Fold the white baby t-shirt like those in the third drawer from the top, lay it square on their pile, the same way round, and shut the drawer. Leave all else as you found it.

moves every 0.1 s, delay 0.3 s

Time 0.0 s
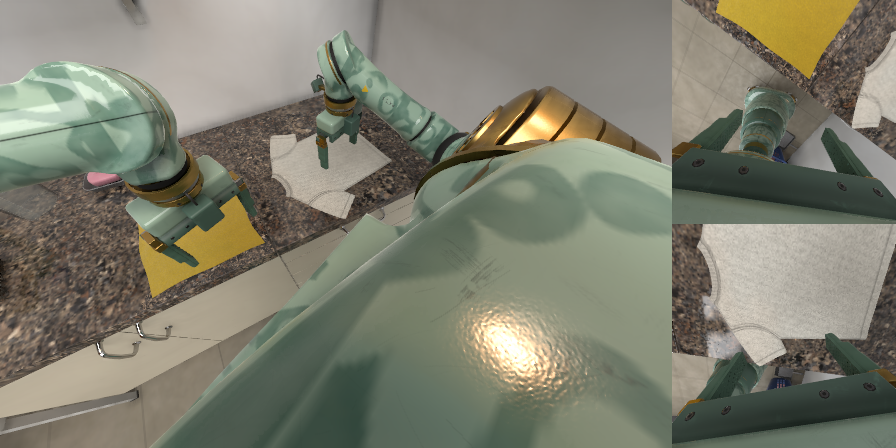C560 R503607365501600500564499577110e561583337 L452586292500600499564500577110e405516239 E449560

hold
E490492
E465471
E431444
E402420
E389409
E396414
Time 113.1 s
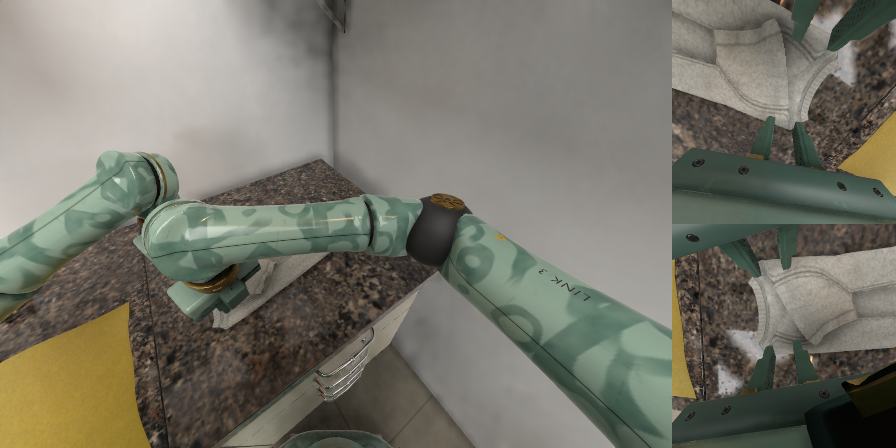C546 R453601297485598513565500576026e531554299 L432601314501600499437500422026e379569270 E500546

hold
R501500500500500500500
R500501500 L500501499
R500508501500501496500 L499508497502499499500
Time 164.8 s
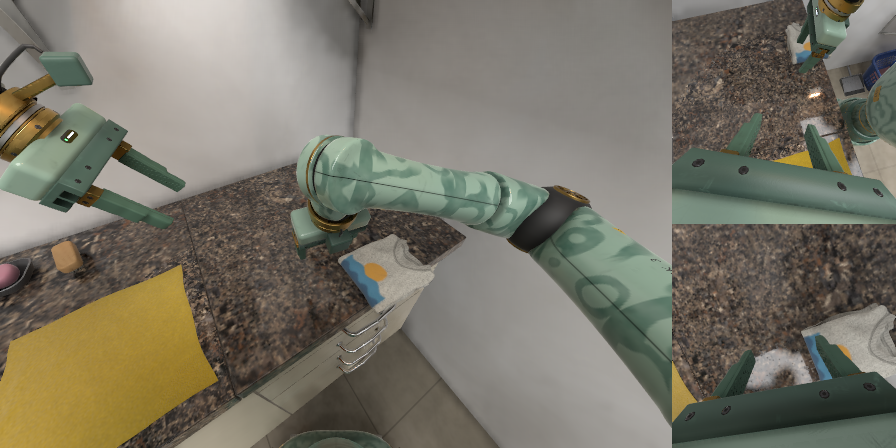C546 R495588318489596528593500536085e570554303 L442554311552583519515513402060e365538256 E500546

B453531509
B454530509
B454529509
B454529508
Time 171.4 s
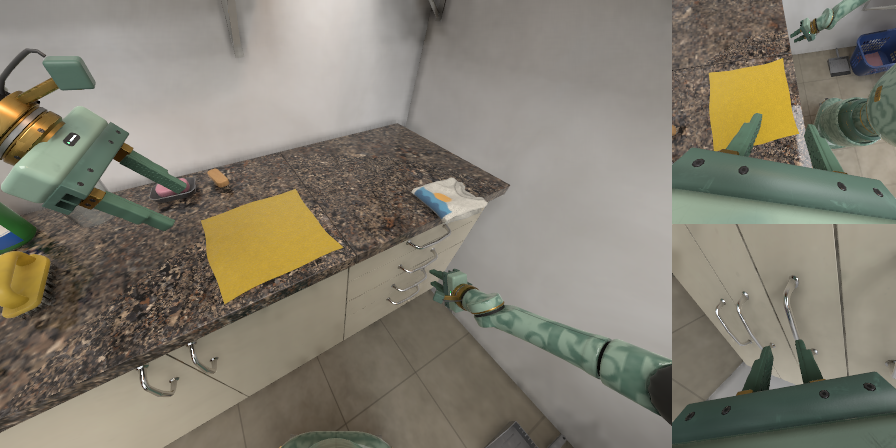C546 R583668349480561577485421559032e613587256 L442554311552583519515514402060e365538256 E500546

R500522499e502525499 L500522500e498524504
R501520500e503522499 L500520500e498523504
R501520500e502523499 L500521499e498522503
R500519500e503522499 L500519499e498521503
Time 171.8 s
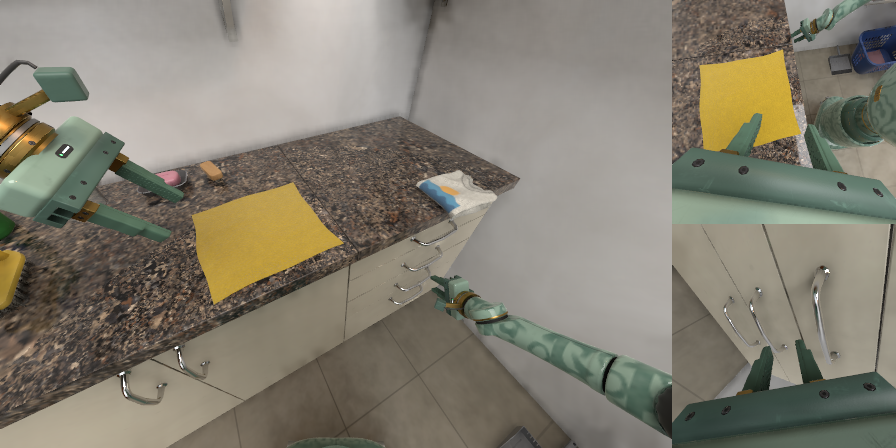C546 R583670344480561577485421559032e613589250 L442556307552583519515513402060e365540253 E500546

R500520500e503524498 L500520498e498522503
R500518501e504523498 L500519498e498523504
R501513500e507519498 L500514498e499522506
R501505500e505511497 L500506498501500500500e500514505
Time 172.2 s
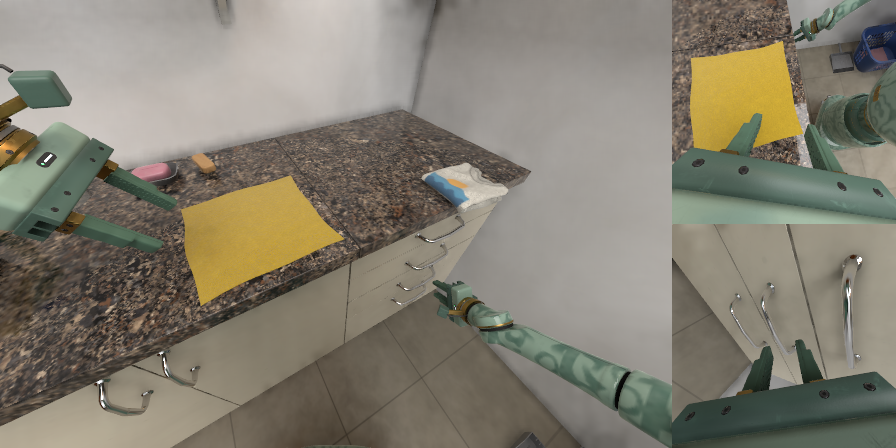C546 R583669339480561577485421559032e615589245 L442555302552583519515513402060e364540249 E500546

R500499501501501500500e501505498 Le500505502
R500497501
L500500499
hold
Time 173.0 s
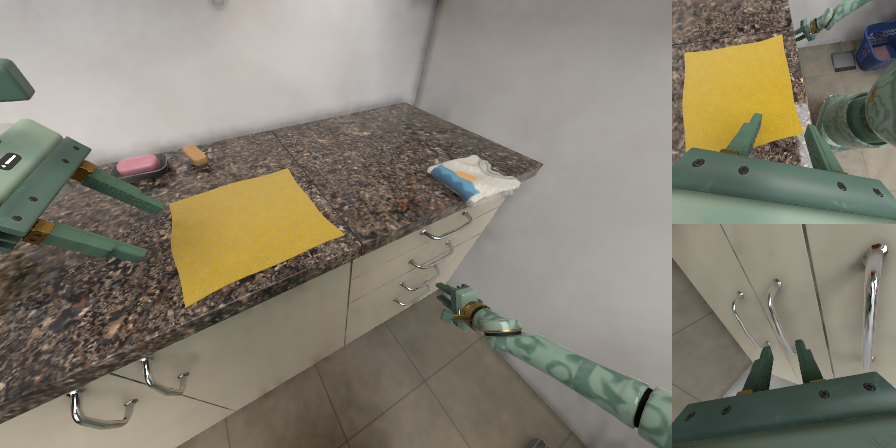C546 R583666335481560577485420559032e616590240 L442553297552583519515514402060e363541247 E500546

R494517518504497491500
R494518521503498493500
R494521525
R495518525
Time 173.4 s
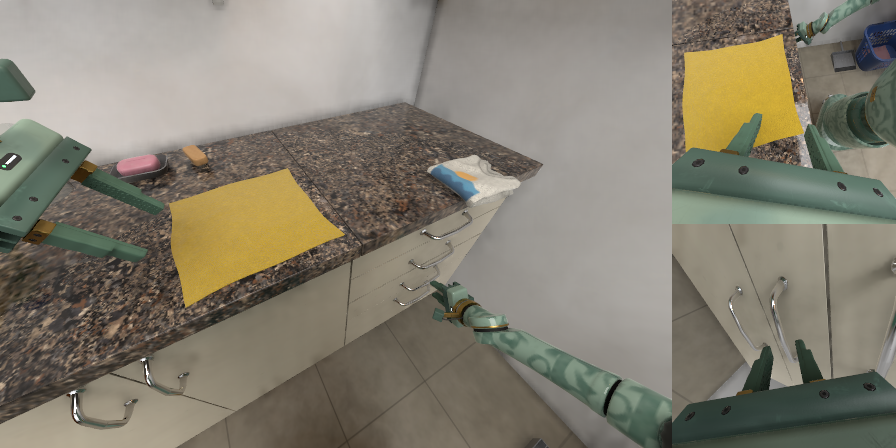C546 R582671341483560579475420555032e611594244 L442553297552583519515514402060e363541247 E500546

R495514518
R497509512
R498507507499500500500
R499503504
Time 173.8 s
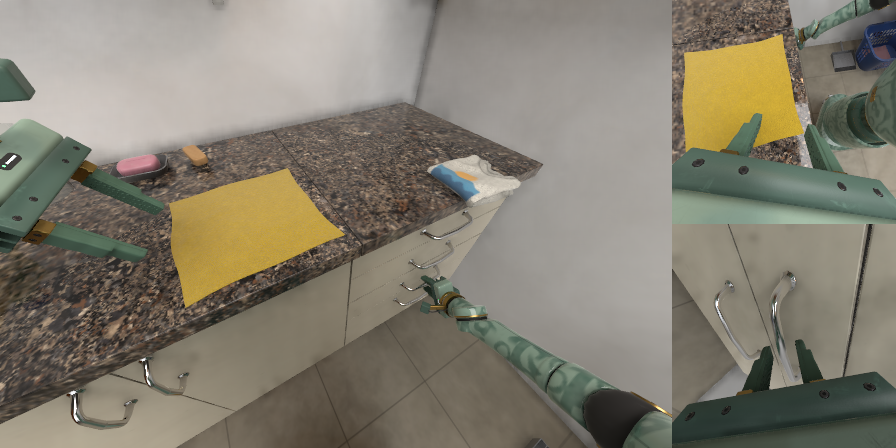C546 R580679351484559580471420553032e598601251 L442553297552583519515514402060e363541247 E500546

hold
hold
hold
R500500500
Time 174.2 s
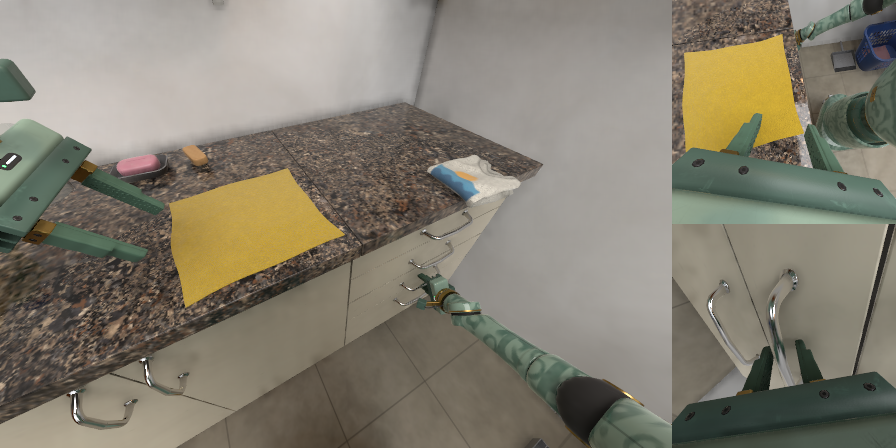C546 R579681354484559579471421553032e592603255 L442553297552583519515514402060e363541247 E500546

R500500500500500500468
hold
hold
hold
hold
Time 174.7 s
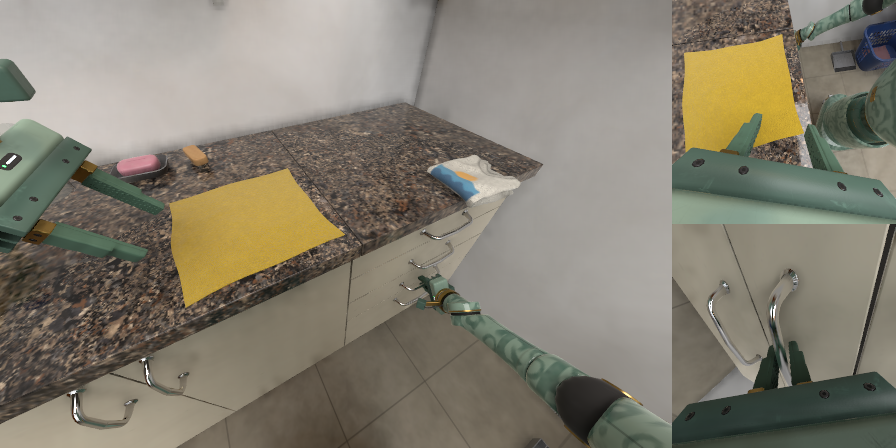C546 R579682354484559579471421554012e592603256 L442553297552583519515514402060e363541247 E500546

hold
R500499500
R501499498
R503499496
R504499493
R506499489
R508499485
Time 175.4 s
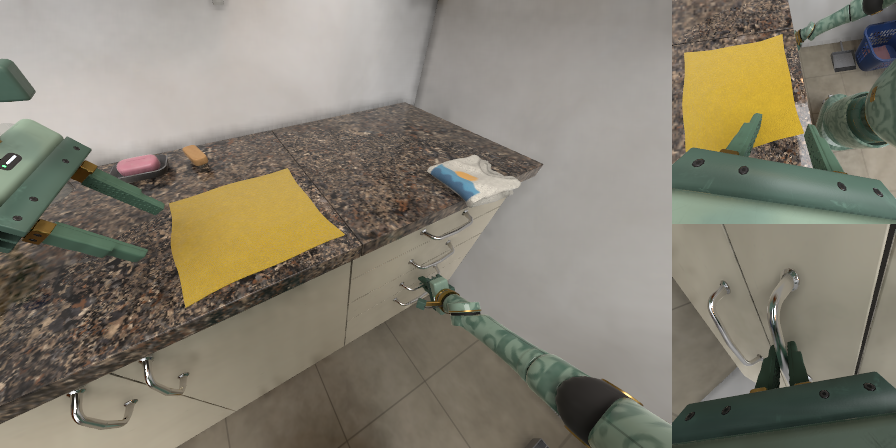C546 R579682354485559579472421554012e592603255 L442553297552583519515514402060e363541246 E500546

R510499481
R512499478
R513499478
R513499479
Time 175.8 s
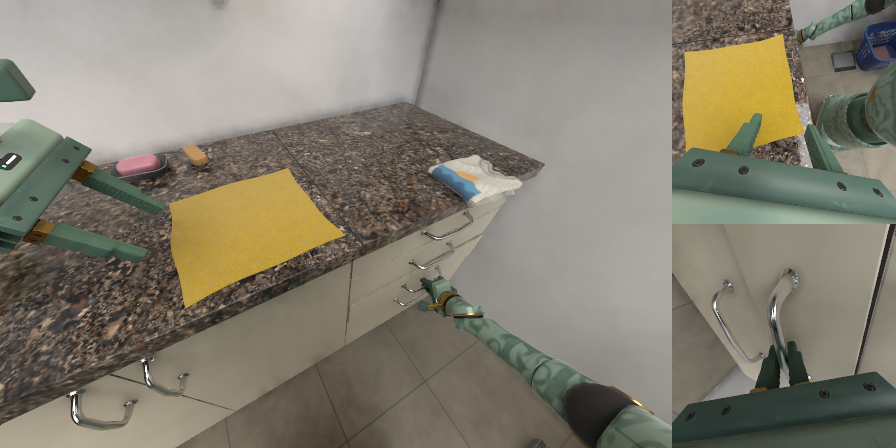C546 R580682351485559579472421554012e593603253 L442553297552583519515513402060e363541246 E500546

R513499480
R514499478 L500499499
R515500477501500499500
R516500476
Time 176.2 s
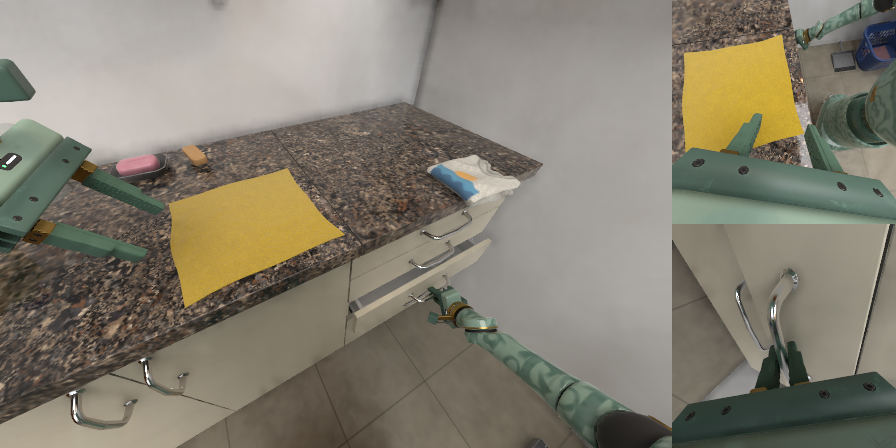C546 R585682342484559579472421554012e599603245 L442553297552583519515513402060e363541246 E500546

R516500476
R516500476
R516500476
R516500476
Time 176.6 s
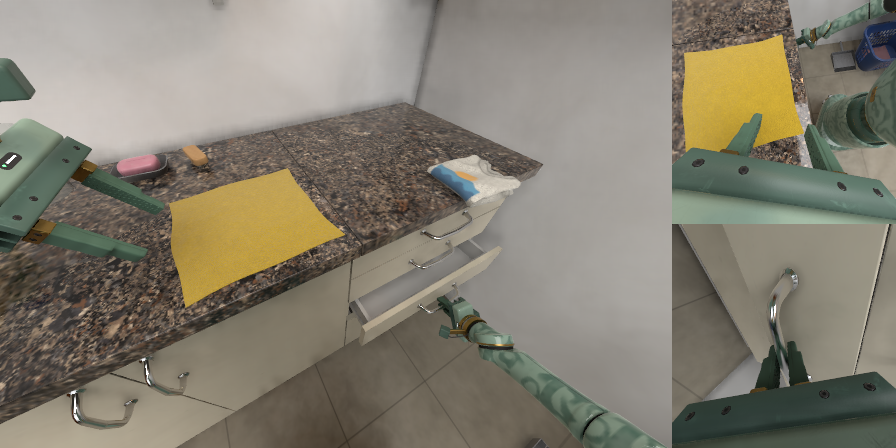C546 R590681333485559579473420554012e603603236 L442553297552583519515514402060e363541247 E500546

R516500476499500498500
R516500477
R517500477
R517500476500501498500
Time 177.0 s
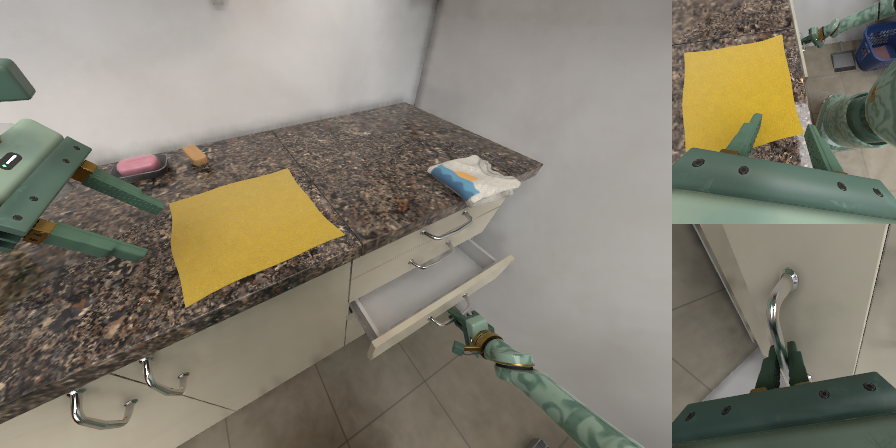C546 R595681323484559579473420554012e605602226 L442553297552583519515514402060e363541247 E500546

R517500476
R517500477
R516500477
R516500478500501497500
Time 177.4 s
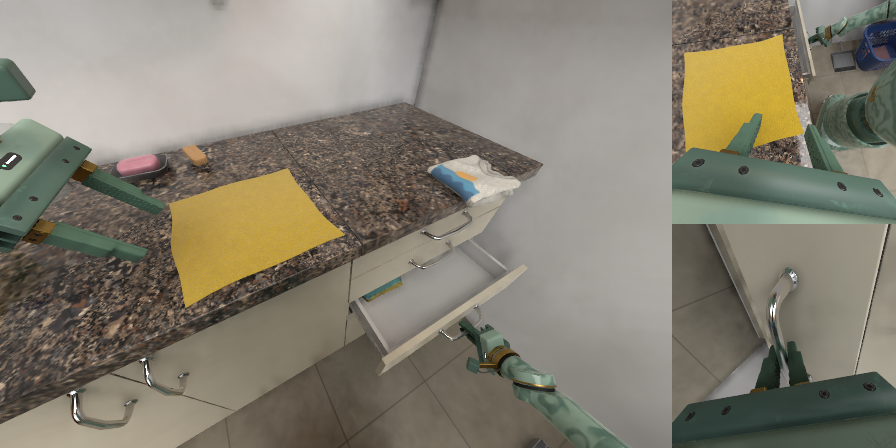C546 R600681313485560579473421555012e607601217 L442553297552583519515514402060e363541247 E500546

R515500478
R514500479499501498500
R514500480
R512499482
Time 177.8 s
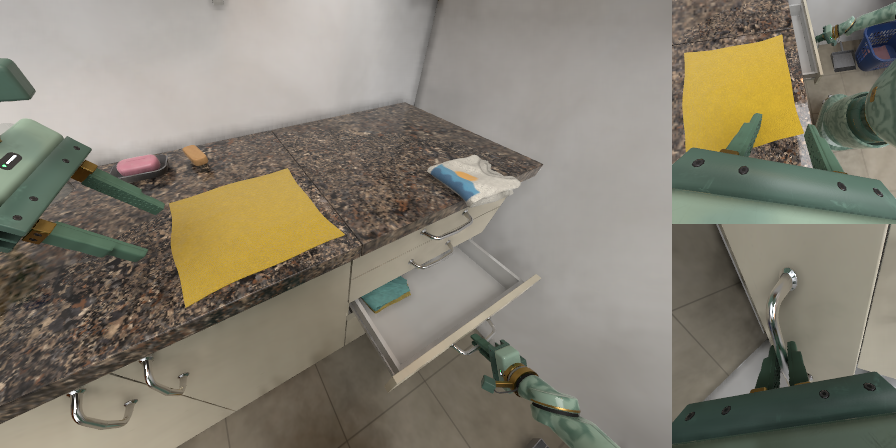C546 R605681304485560579473421555012e606600209 L442553297552583519515514402060e363541247 E500546

R511499484
R510499487
R508499490
R506499494
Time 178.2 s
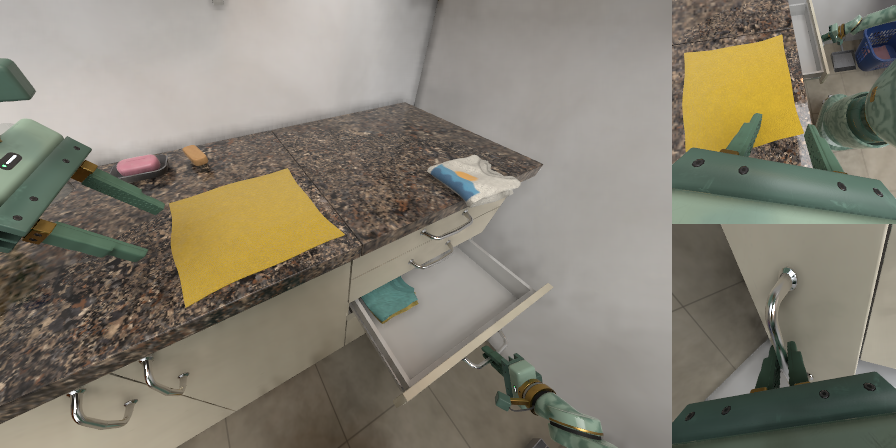C546 R609681296486560578474421556011e606598203 L442553297552583519515514402060e363541247 E500546

hold
hold
hold
R504499498
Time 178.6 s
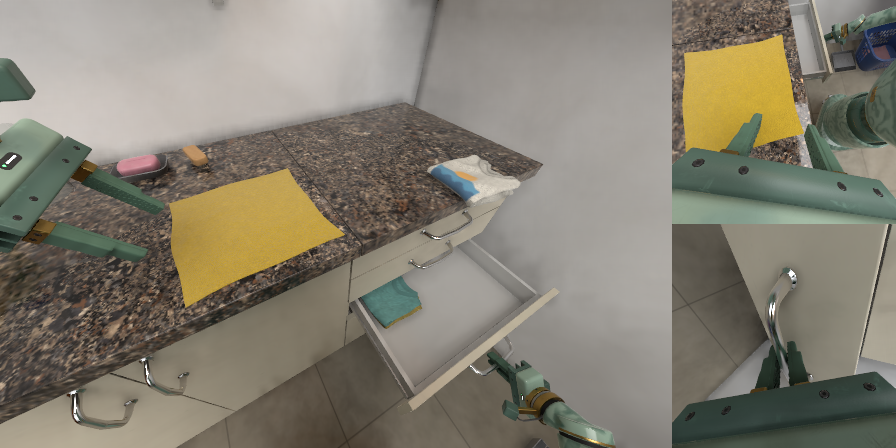C546 R611681293485560579474421556011e606597200 L442553297552583519515514402060e363541247 E500546

R505499496
R506499494
R506499493
R506499493
R506499493
R506499494
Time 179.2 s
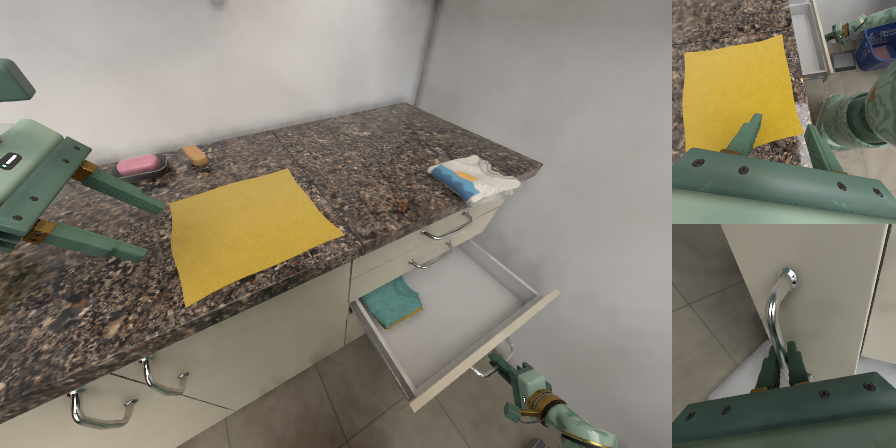C546 R611681292486560579474421556011e606597199 L442553297552583519515514402060e363541247 E500546

R505499494
R505499494
R506499493
R506499493
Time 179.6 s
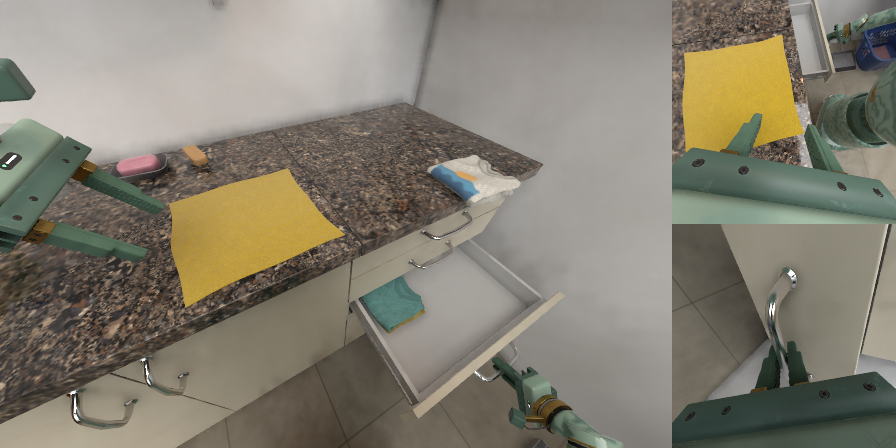C546 R613681290485560579474421555011e605597198 L442553297552583519515514402060e363541247 E500546

R506499493
R505499494
R505499494
R505499494
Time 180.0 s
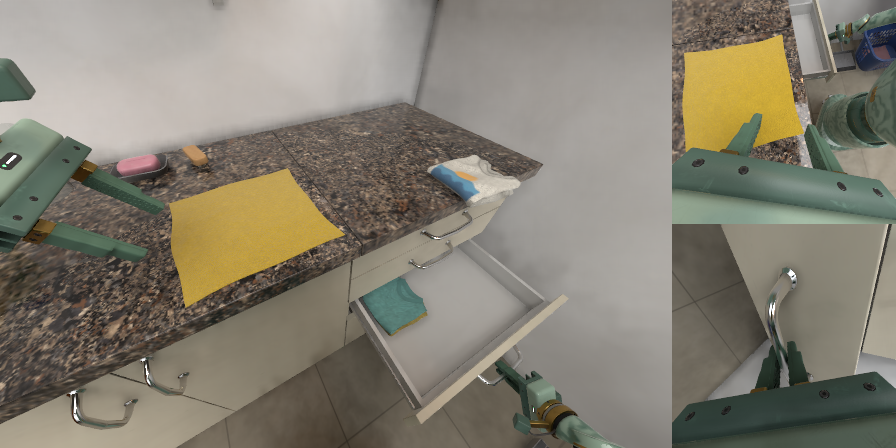C546 R614681287485560579474421555011e605596196 L442553297552583519515514402060e363541247 E500546

R505499493
R505499493
R505499493
R505499493
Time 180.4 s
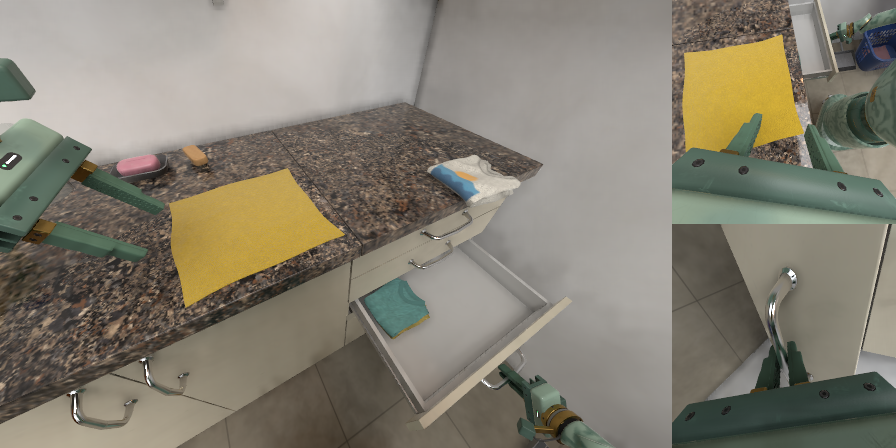C546 R615681285485560579474421555011e605596195 L442553297552583519515514402060e363541247 E500546

R505499493
R505500493
R505500493
R505500492
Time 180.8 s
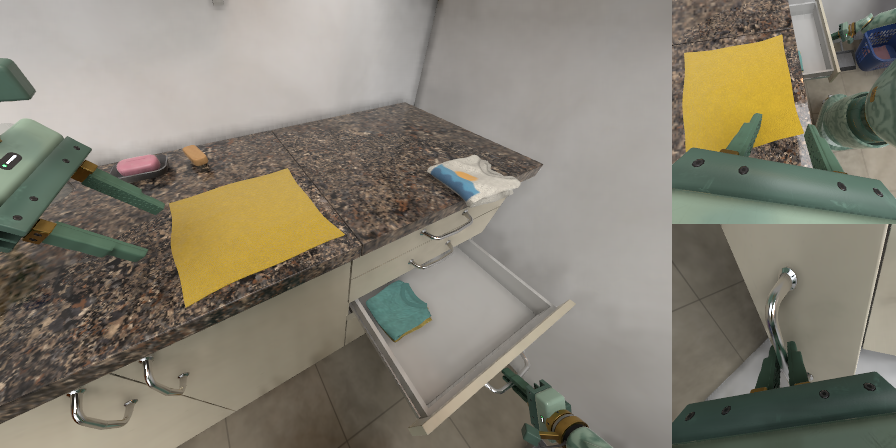C546 R616681283485560579474421555011e605595194 L442553297552583519515514402060e363541247 E500546

R505500492
R505500492
R505500493
R505500493
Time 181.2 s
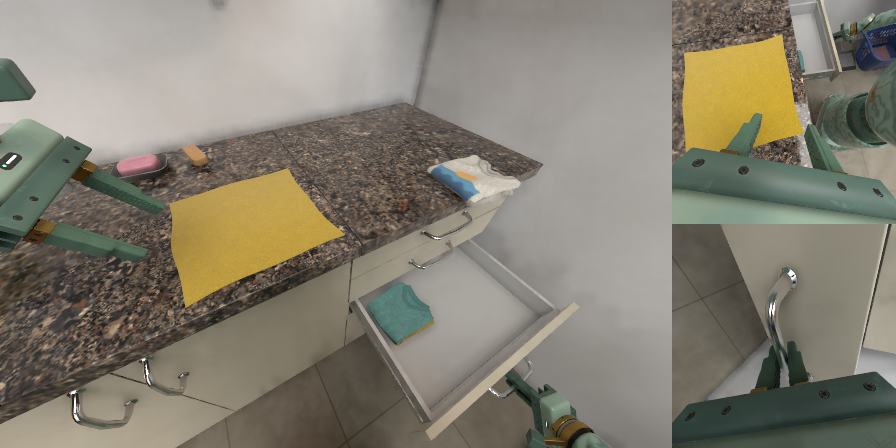C546 R617681281486560579474421555011e604595193 L442553297552583519515514402060e363541247 E500546

R505500493
R505500493
R505500492
R505500492
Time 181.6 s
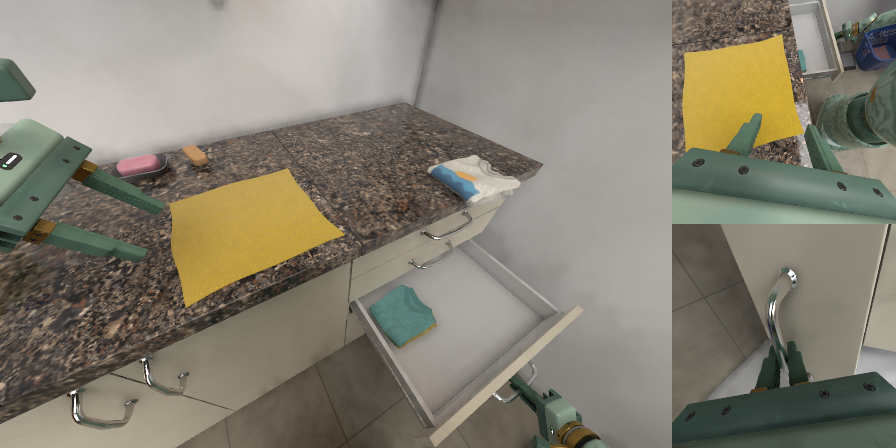C546 R619681279486560579474421555011e604595192 L442553297552583519515514402060e363541247 E500546

R505500492
R504500493
R504500493
R504500493
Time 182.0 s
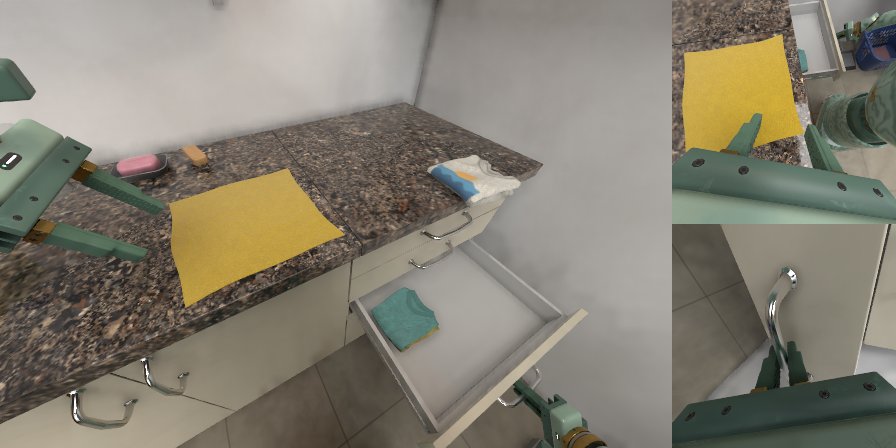C546 R620681276486560579474421555011e604594191 L442553297552583519515514402060e363541247 E500546

R504500492
R504500492
R504500492
R504500492
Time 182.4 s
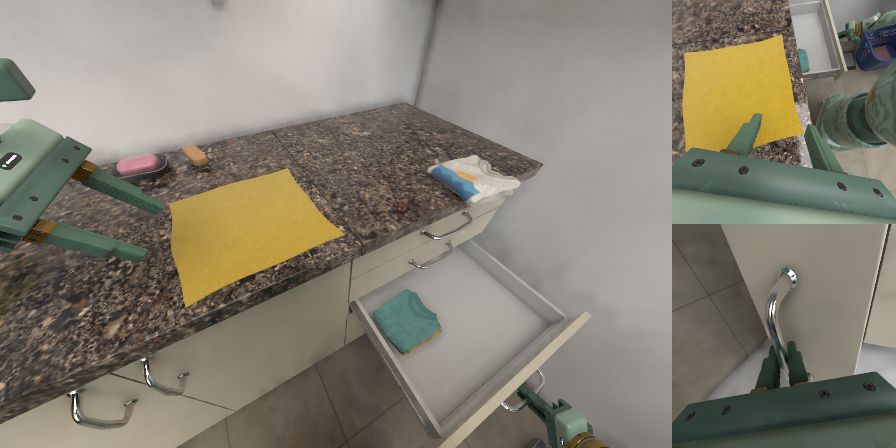C546 R621681274486560579474421555011e604594190 L442553297552583519515514402060e363541247 E500546

R504500492
R504500492
R504500492
R504500492
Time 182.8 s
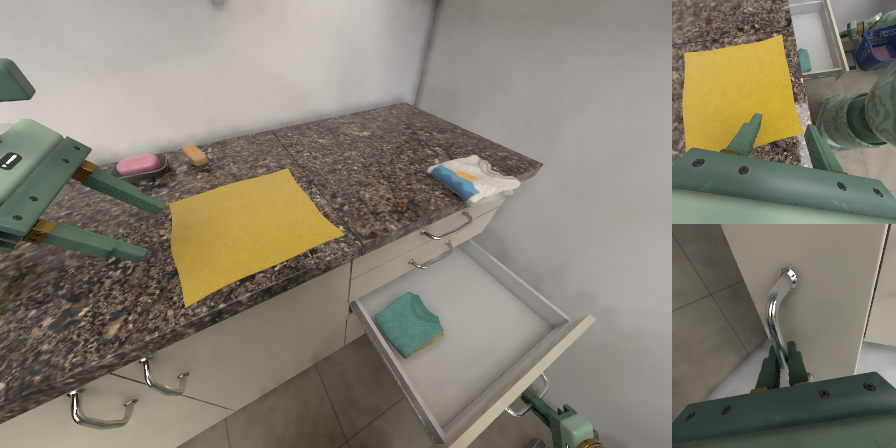C546 R622681272486560579474421555011e604593189 L442553297552583519515514402060e363541247 E500546

R504500492
R504500492
R504500492
R503500492
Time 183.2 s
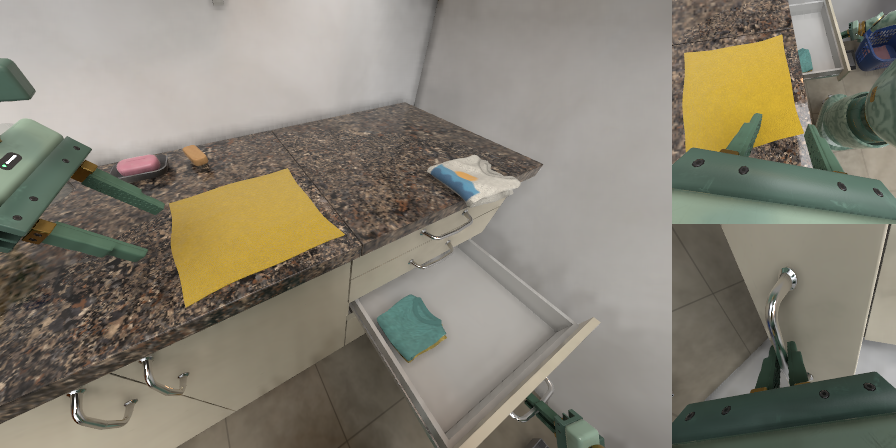C546 R623681270486560579474421555011e603593188 L442553297552583519515514402060e363541247 E500546

R503500492
R504500492
R504500491
R504500491
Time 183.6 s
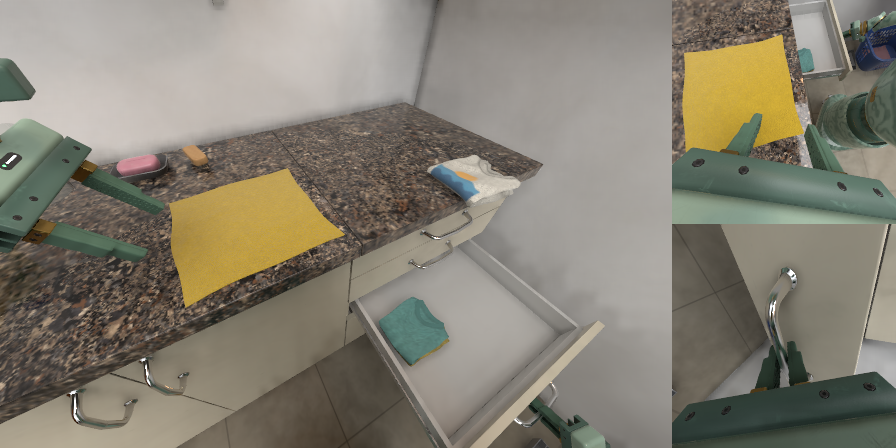C546 R625681268486560579474421555011e603593188 L442553297552583519515514402060e363541247 E500546

R503500492
R503500492
R503500492
R503500491
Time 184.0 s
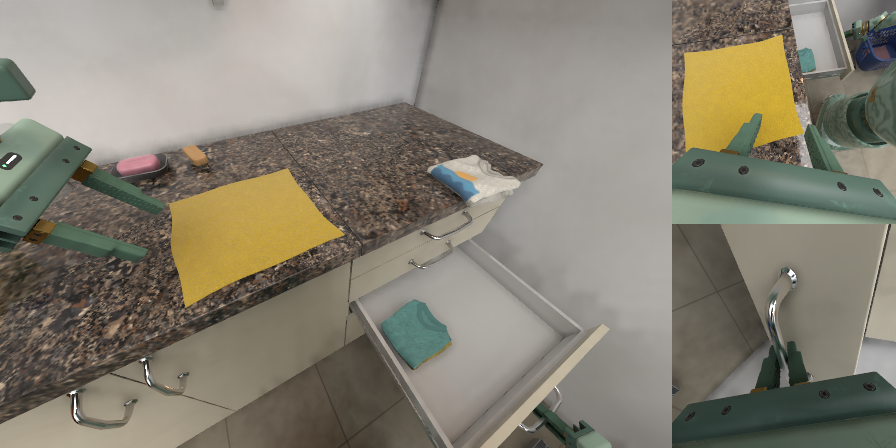C546 R626681265486560579474421555011e603592187 L442553297552583519515514402060e363541247 E500546

R503500491
R503500491
R503500492
R503500492
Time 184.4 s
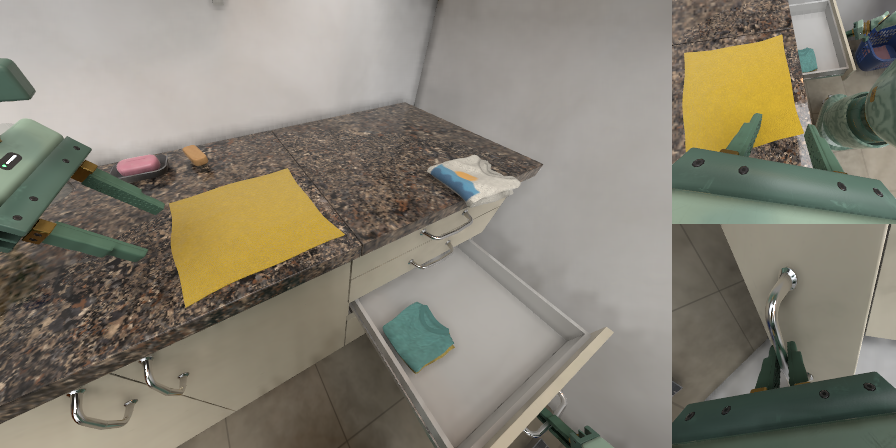C546 R627681263486560579474421555011e603592186 L442553297552583519515514402060e363541247 E500546

R503500492
R502500492
hold
hold
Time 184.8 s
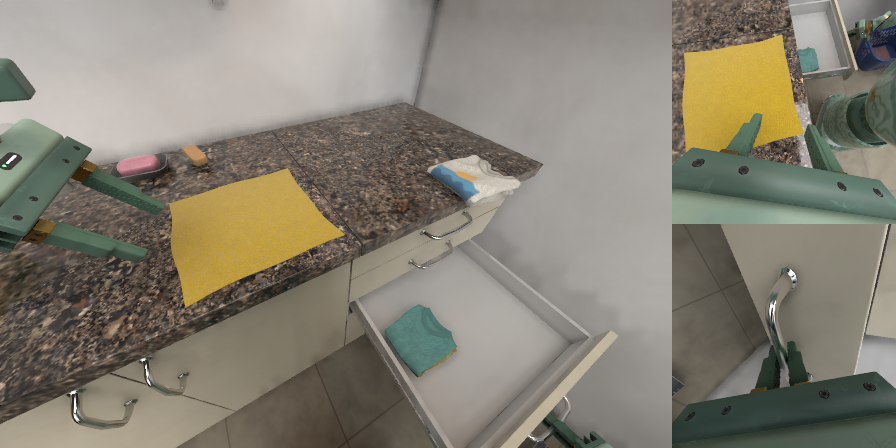C546 R628681261486560579474421555011e603592186 L442553297552583519515514402060e363541247 E500546

hold
R500499500500500500500
hold
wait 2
R500499499500500500519
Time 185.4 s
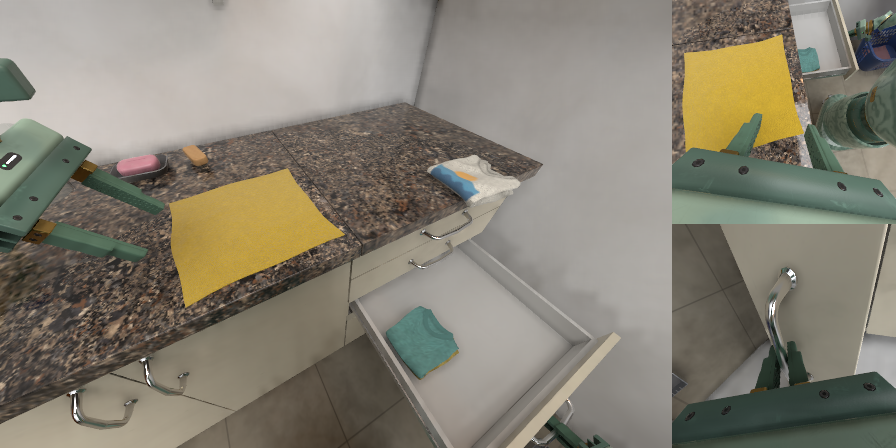C546 R629681260486560579474421555011e603591186 L442553297552583519515514402060e363541247 E500546

hold
hold
R500500500
R500500500500500499500
R500500500500500498500e492505498
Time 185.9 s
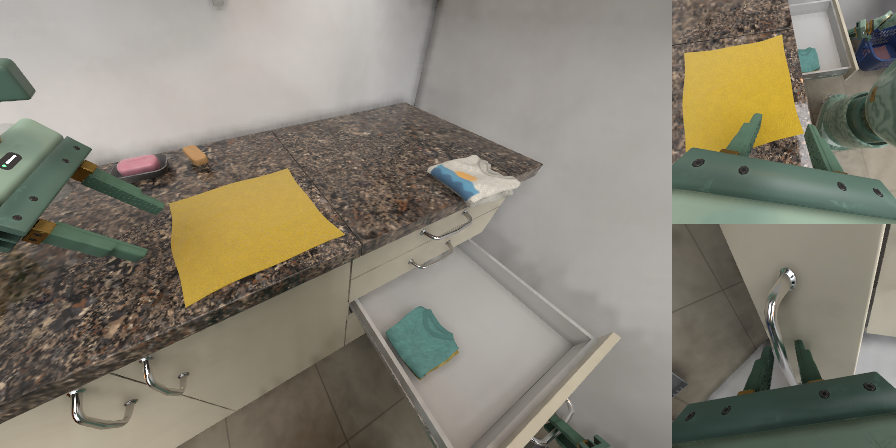C546 R629681260486560579474421555030e603591186 L442553297552583519515514402060e363541247 E500546

Re485510497
Re482512498
Re482513500
Re482513502
Re482513503
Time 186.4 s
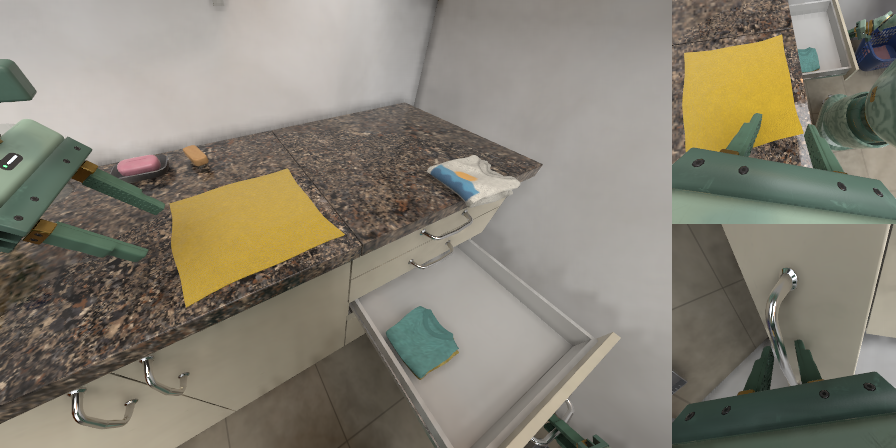C546 R629681260487560579473421555030e600593185 L442553297552583519515514402060e363541247 E500546

R499500500e481513504
R500497493e485508499
R502490482e491497488
R503483481498499498500e497488480
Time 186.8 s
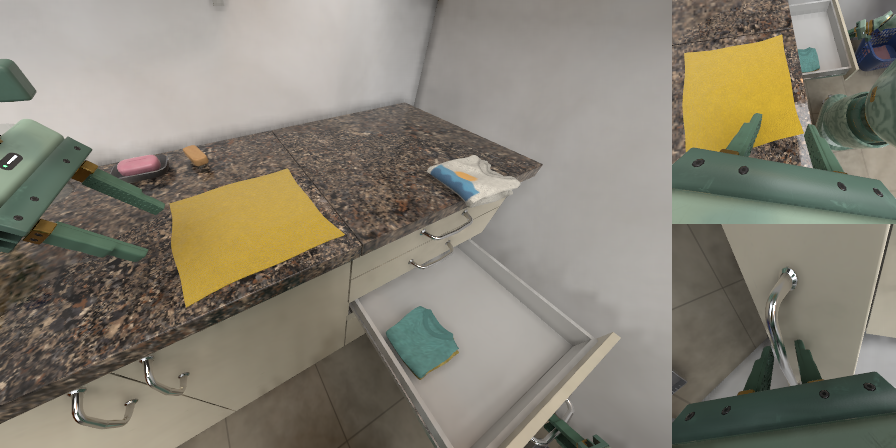C546 R629681260487560579472421555030e593598186 L442553297552583519515514402060e363541247 E500546

R502480492494499496500
R501478502492499494500
R500477504491498493500
R499474505492499494500
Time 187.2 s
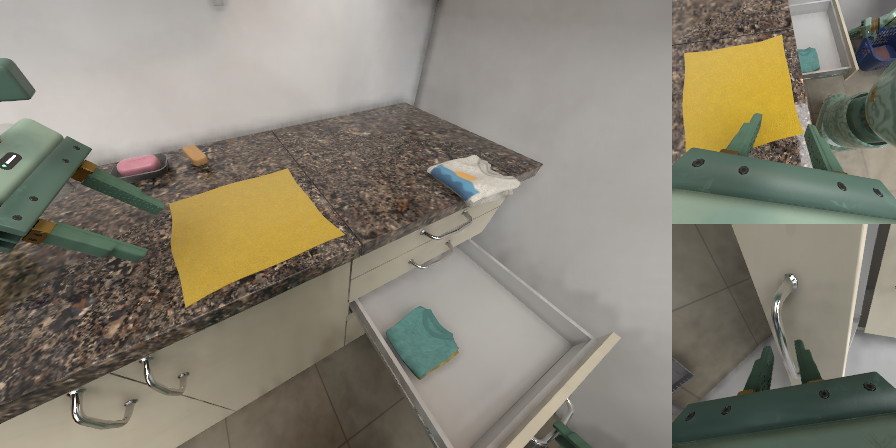C546 R629676255487562577471423557030e588598181 L442553297552583519515514402060e363541247 E500546

R498466508493500495500
R496462509493500496500e517470485
R496460510493500496500e517472489
R497469509495500497500
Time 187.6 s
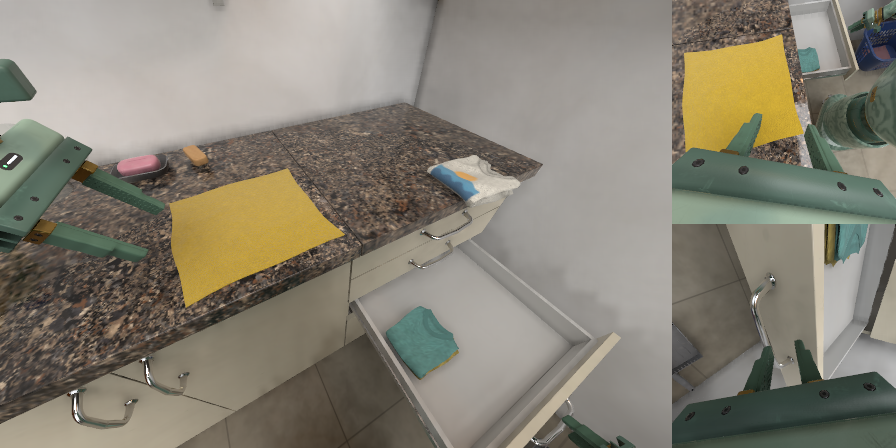C546 R629666257492573568463434566030e592589173 L442553297552583519515514402060e363541247 E500546

R498485505
hold
hold
hold
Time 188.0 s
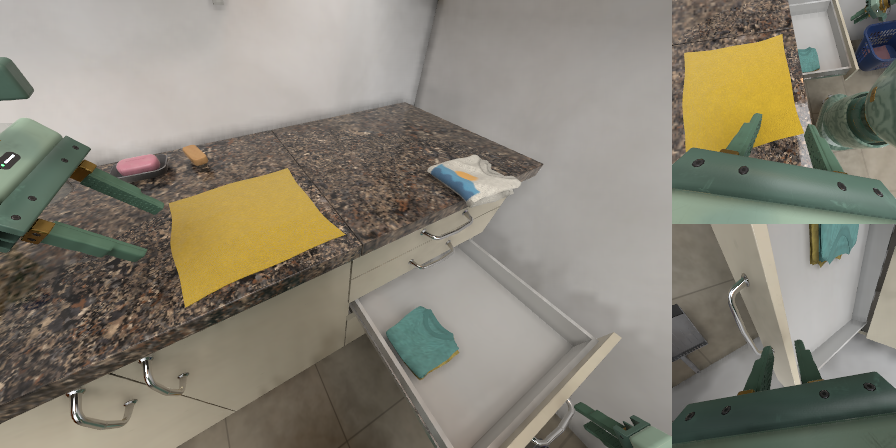C546 R627651260496579561459443571030e599577168 L442552297552583519515514402060e363541247 E500546

hold
R500500499
hold
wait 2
R496493509502500501540
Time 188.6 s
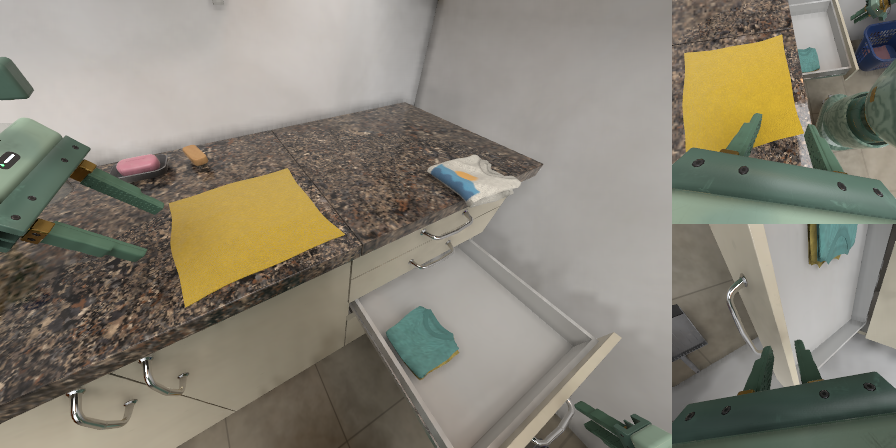C546 R627651260496579561460442571030e599577168 L442552297552583519515514402060e363541247 E500546

R491486519504501502540
R489481525505501503540
R488480526505501503540
R488479527506500503540
R488479528506500503530
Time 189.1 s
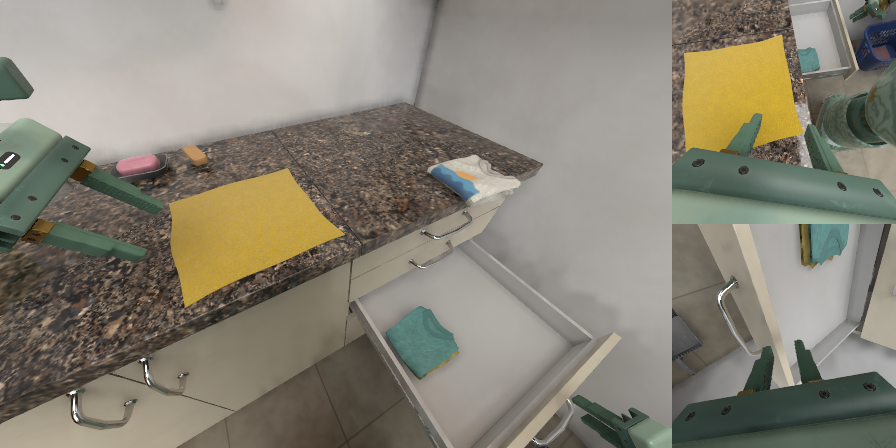C546 R625649264495577564461440570030e599577168 L442552297552583519515514402060e363541247 E500546

R488477529507501503500
R487475529507501503500
R487474529507501504500
R487473530508500504500
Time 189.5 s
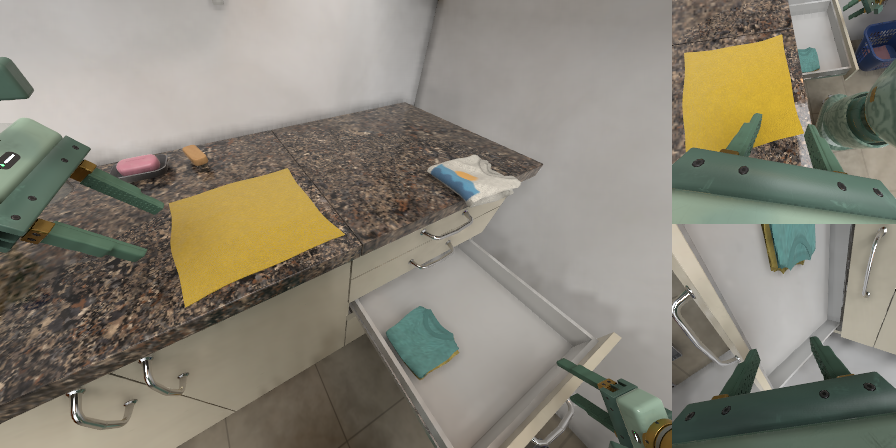C546 R620640275492572569464433565070e600580171 L442552297552583519515514402060e363541247 E500546

R488471530510500505500
R488470529511500506500
R487468529511500506500
R488468529511500506500
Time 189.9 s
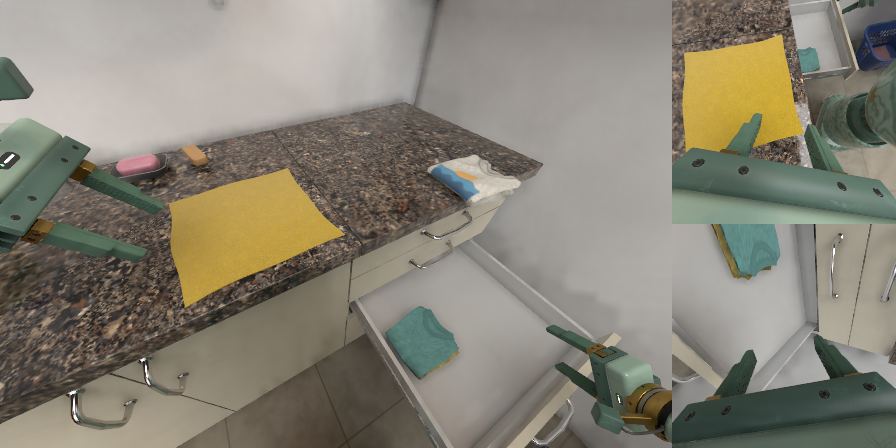C546 R614629288489563577469425558080e600585176 L442552297552583519515514402060e363541247 E500546

R488468530511500506500
R488469529511500506500
R488469529511500506500e500513521
R488469529512500506500e500513523
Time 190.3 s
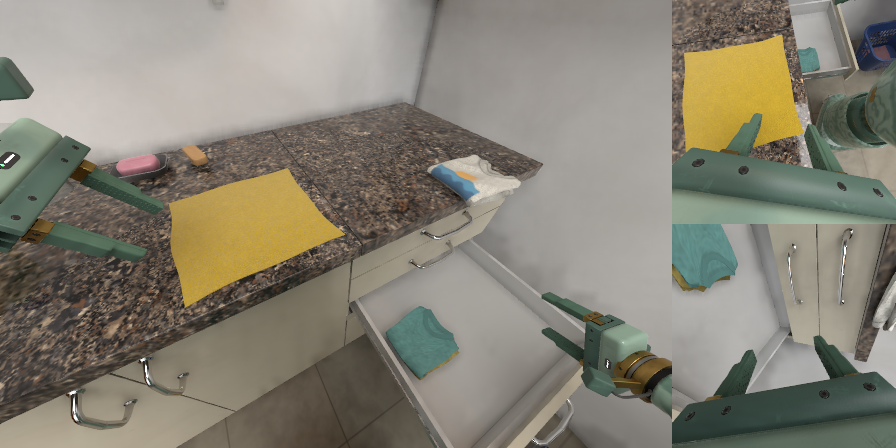C546 R609616300485550585476414545080e600591182 L442552297552583519515514402060e363541247 E500546

R488471529511500505500
R489473529511500506500
R489475528511500506500
R488476527511500506500
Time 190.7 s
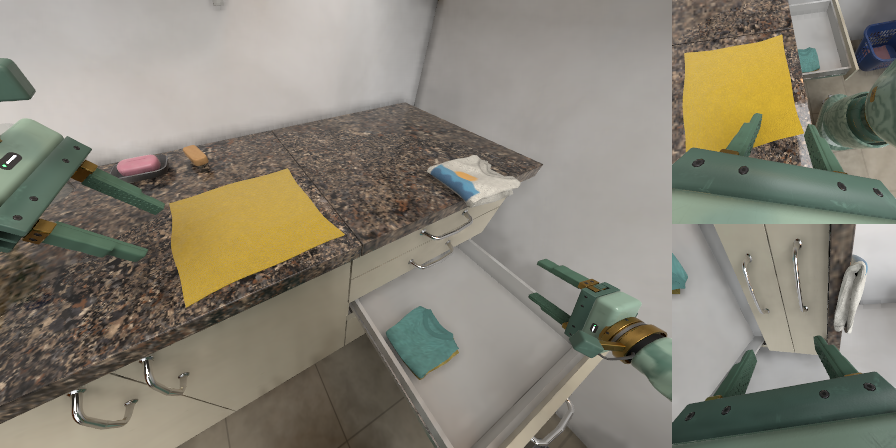C546 R604603313481534592484406531080e601597192 L442553297552583519515514402060e363541247 E500546

R489478526510500505500
R489479526510500505500
R489481525510500505500
R490483522509500505500
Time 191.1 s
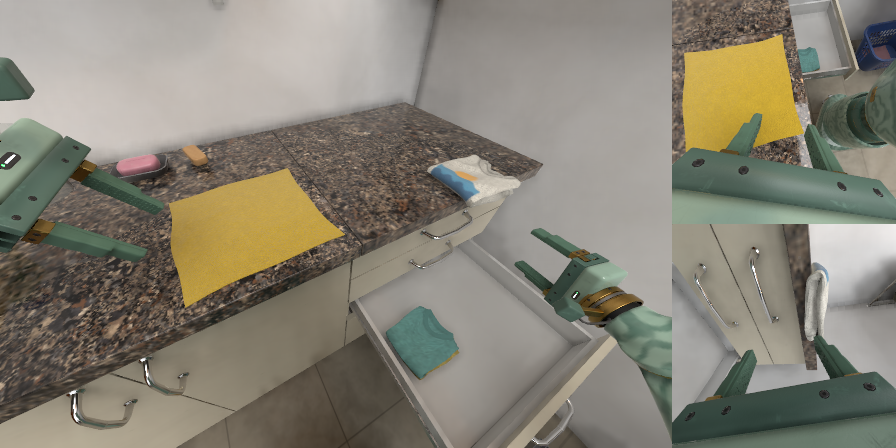C546 R599592325479517596492402516080e598603203 L442552297552583519515514402060e363541247 E500546

R495489513505500503500
R498496504
hold
hold
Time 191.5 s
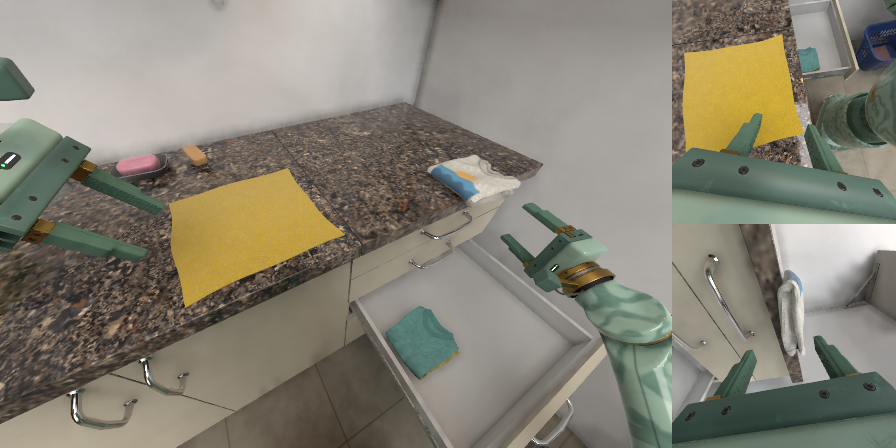C546 R595584336478502598499400502080e595608215 L442552297552583519515514402060e363541247 E500546

R497496514
R494493530501500500500
R492493536
R492495532
